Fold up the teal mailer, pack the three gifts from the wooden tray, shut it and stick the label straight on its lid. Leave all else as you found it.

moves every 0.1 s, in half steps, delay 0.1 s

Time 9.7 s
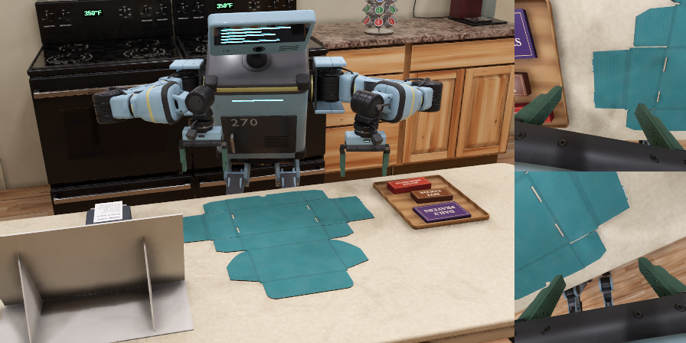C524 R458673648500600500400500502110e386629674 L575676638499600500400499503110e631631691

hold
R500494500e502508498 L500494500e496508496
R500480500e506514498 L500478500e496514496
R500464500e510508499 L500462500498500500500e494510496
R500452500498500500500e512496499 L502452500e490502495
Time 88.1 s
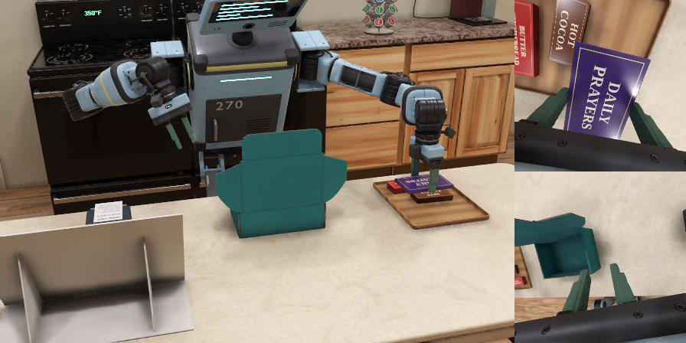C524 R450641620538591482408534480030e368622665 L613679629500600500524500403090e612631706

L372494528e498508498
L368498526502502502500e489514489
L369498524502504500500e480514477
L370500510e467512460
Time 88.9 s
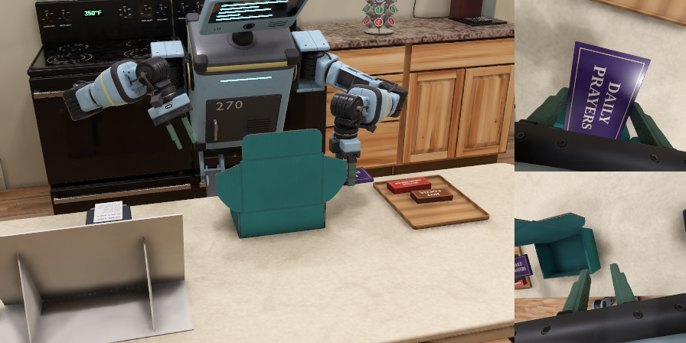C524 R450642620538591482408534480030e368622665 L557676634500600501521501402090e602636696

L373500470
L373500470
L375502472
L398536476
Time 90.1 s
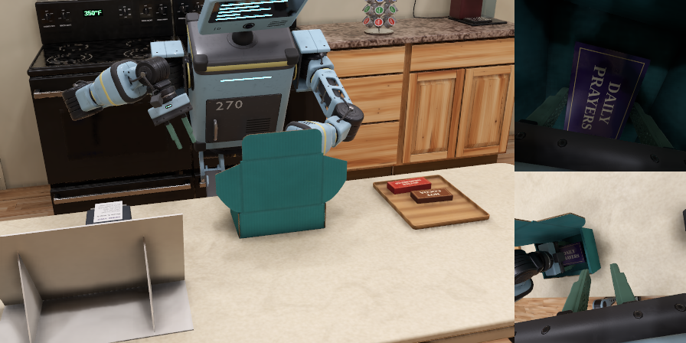C524 R450641620538591482408534480030e368622665 L511703624500600500520500402090e566647679

L500500500
hold
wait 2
L502500500500500500514
hold
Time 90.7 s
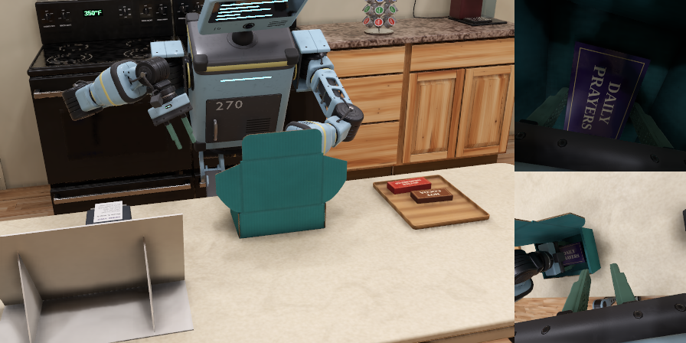C524 R450642620538591482408534480030e368622665 L511703624500600500520500402090e566647679

hold
hold
hold
L500468500
L502418502
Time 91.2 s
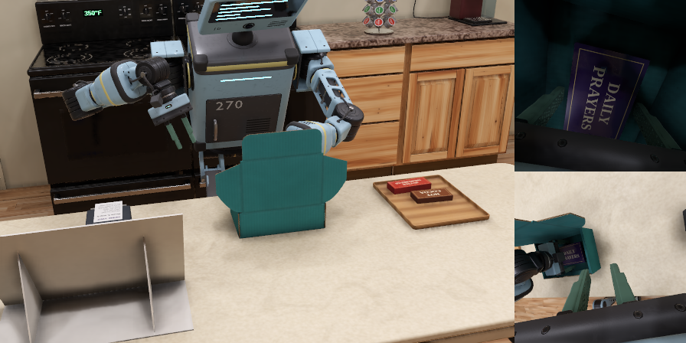C524 R450642620538591482408534480030e368622665 L511703624500600500520500402104e566647679

L512386505
L531386508500498500500e532446494
L563418515e557460510
L598460522e583484530
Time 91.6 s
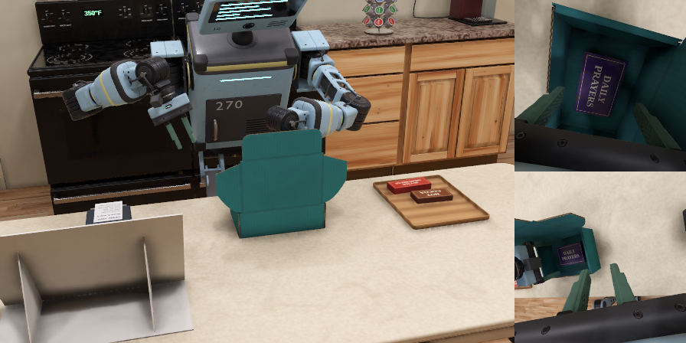C524 R450641620538591482408534480030e368622665 L516679625500600500521500402104e571638678

L621490529502498500500e596498547
L627498530
L627498530
L623500529500498498500
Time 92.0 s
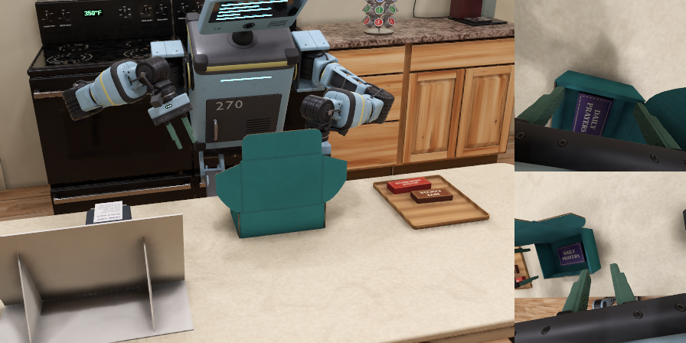C524 R451641620538591482408534480030e368622665 L542676631499600500522500402104e591636687

L623500531
L625500534502498500500e572488571
L618504545502498500500
L613510557500498500500
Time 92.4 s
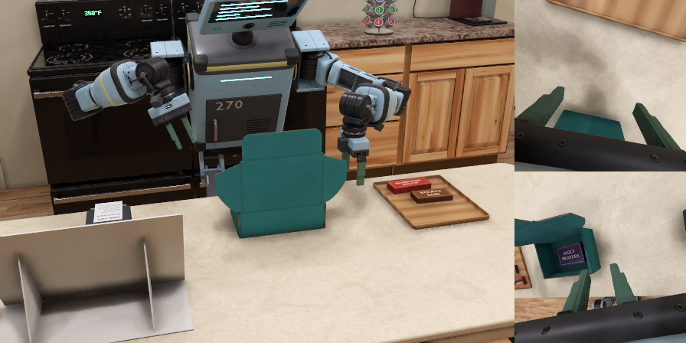C524 R450642620538591482408534480030e368622665 L570676638500600500523500403104e607636702

L608514568500498500500
L604516572
L600518574
L600518574502498500500e538476599
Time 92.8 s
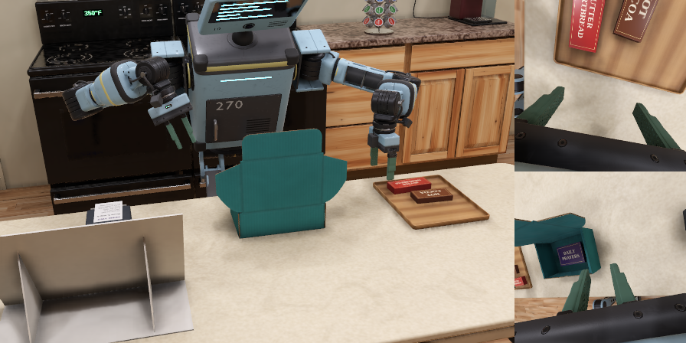C524 R450641620538591482408534480030e368622665 L593680653500600500524500403104e620634722

L602518576e530472598
L602518576500498500500e521472595
L574512554500498500500e513474569
L534504525e504488530
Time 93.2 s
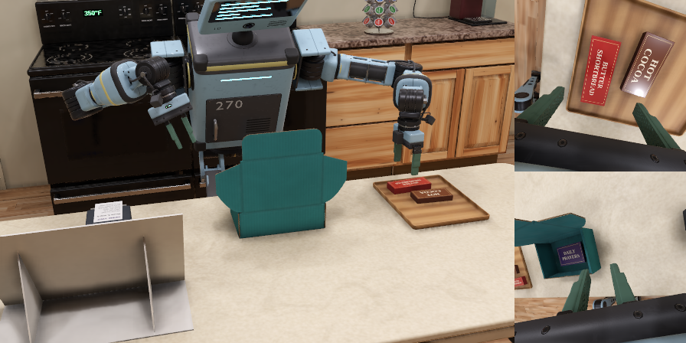C524 R451641620538591482408534480030e368622665 L616684669500600500526500403104e627629744

L504500504e500500504
hold
hold
hold
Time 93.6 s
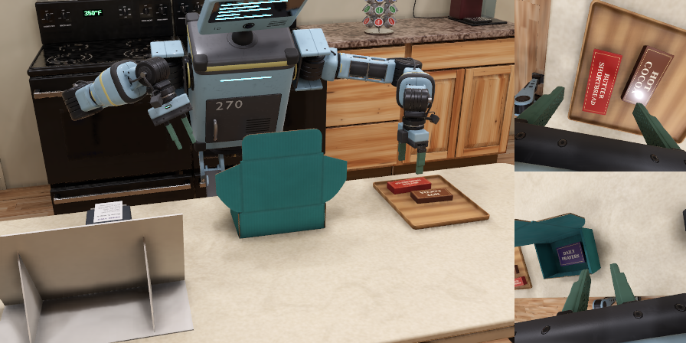C524 R450642620538591482408534480030e368622665 L618684670500600500526500403104e628627747

L500538498500500500461
L502574498
L502578498
L500562498
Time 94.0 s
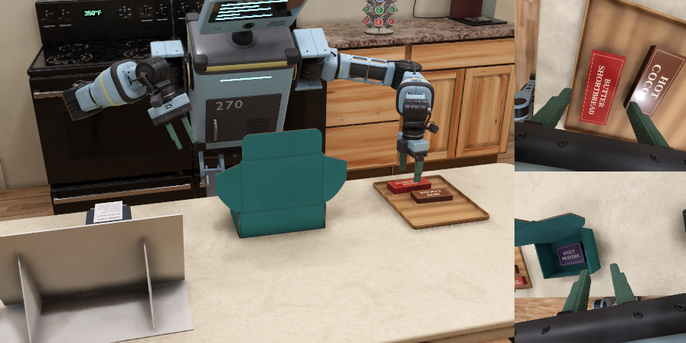C524 R450642620538591482408534480030e368622665 L618694670500600500526500403077e628630747

L500546500
L500530500
L500514500
hold
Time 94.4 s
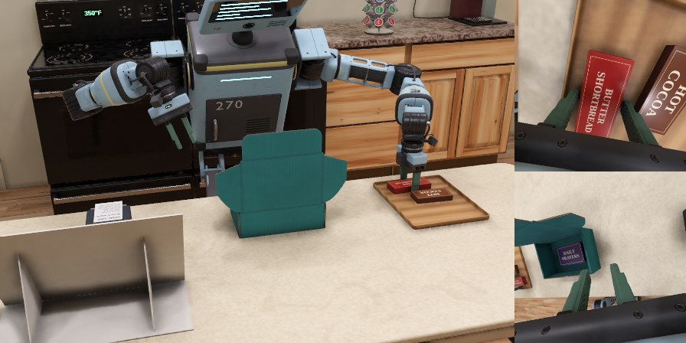C524 R450641620538591482408534480030e368622665 L618703670500600500526500403065e627633746

L500500500
hold
L500500500500498500483
hold
L500500502500500500500
hold
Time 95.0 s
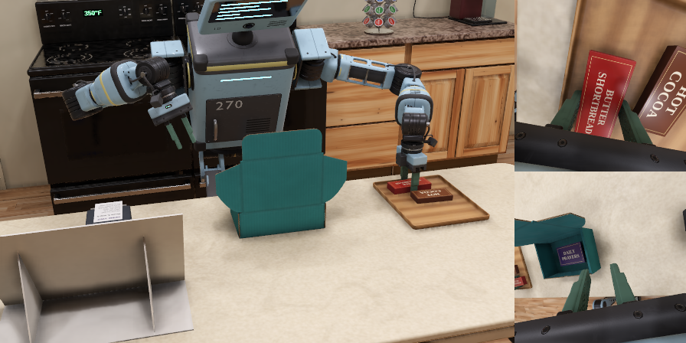C524 R450642620538591482408534480030e368622665 L618703670500600500527500404052e627633746

hold
hold
L500496500
L500480500
L498458500
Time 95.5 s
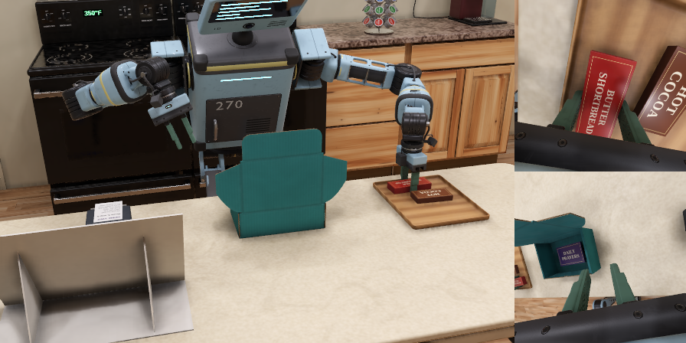C524 R450642620538591482408534480030e368622665 L618702670500600500526500404051e627633746

L488432499
L480420500
L484444499
L494480500
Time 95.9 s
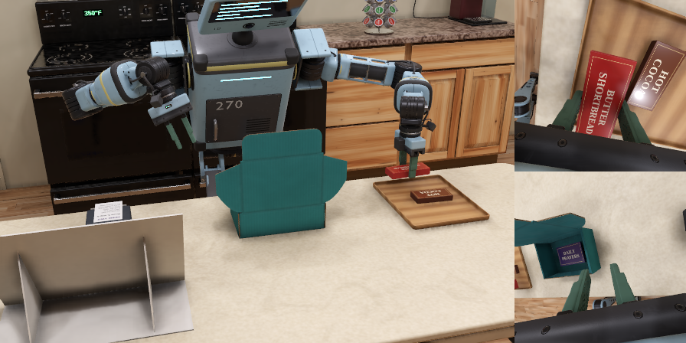C524 R450641620538591482408534480030e368622665 L615690670500600500526500404051e628630747

hold
hold
L464470475500502500500e498498470
L426444450500504500500
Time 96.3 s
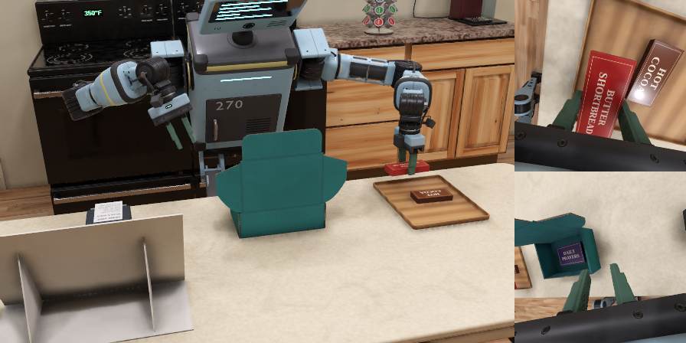C524 R451642620538591482408534480030e368622665 L614687670500600500527500404051e628629747

L409446433
L406468427500504500500
L406486421500504500500
L406494421500504500500
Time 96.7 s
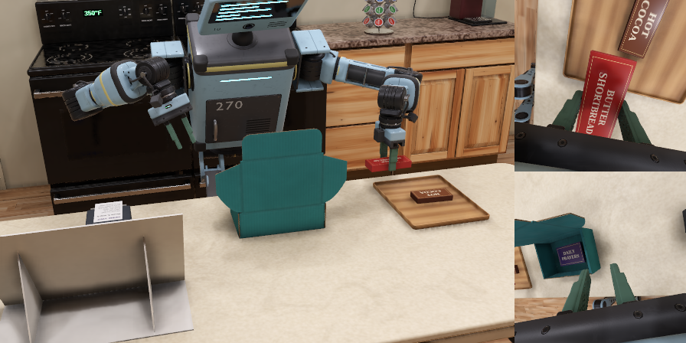C524 R450641620538591482408534480030e368622665 L594677655500600500523500403051e624632729

L402496421500504500500e446510400
L398496428498504500500e443504408
L393498442e439506418
L386500457e436508425
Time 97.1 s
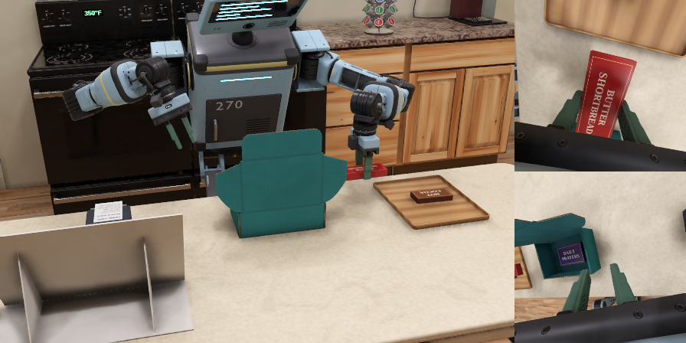C524 R450642620538591482408534480030e368622665 L572676639500600500521500402051e612635707

L381498465e432504429
L379500471
L379498471
L380500473
